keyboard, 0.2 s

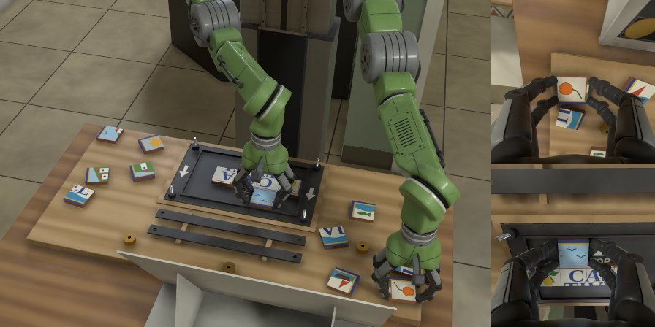R 45 962 981, 0 100 0, -97 0 23, 52, tips 18 -33 147, 18 35 147, -18 34 147, -18 -34 146. L 302 967 739, 0 100 0, -99 0 14, 46, tips 18 31 146, 18 -31 146, -18 -31 147, -18 31 146. Base. Camera 1004, 0 66 75, 100 -1 0

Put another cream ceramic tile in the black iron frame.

R> a12 r12 z5 L> a9 r15 w7 q3 x16 thumb 0 -3 -1 index 0 6 -2 middle 0 6 -2 ring 0 -5 -2
